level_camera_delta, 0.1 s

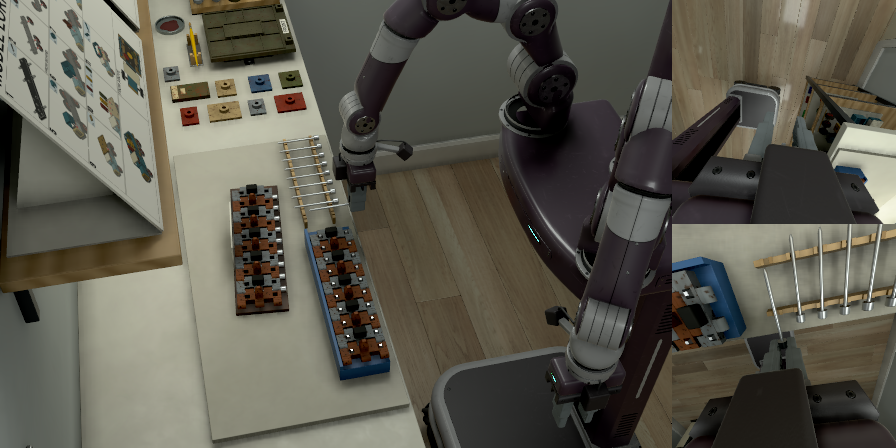R 36 1281 1289, -2 100 0, -21 0 98, 11. L 348 1187 749, 0 100 1, -98 0 -20, 30. Base. Camera 1331, 0 72 69, 100 0 0

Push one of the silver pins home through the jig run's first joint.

R558499493500500499489 L500500500500500500500 B500500500
